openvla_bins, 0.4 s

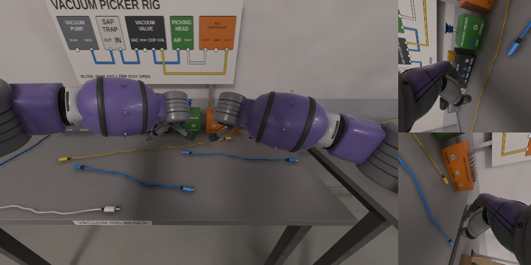R 203 19 500, 69 62 36, 6 -55 83, 9, tips 15 30 124, 16 64 125, 6 44 74, -10 40 66. L -174 7 521, -69 58 44, -7 55 -83, 10, tips 15 -29 125, 15 -64 125, 6 -44 74, -10 -40 66. Base. Head 0 31. Camera 376, 0 -86 -52

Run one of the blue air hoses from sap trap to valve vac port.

128 128 128 128 128 128 24 128 128 128 128 128 128 128 128 128 128 128 128 128 128 128 128 128 128 26 128 128 128 128 128 128 128 128 128 128 128 128 131 84 123 128 128
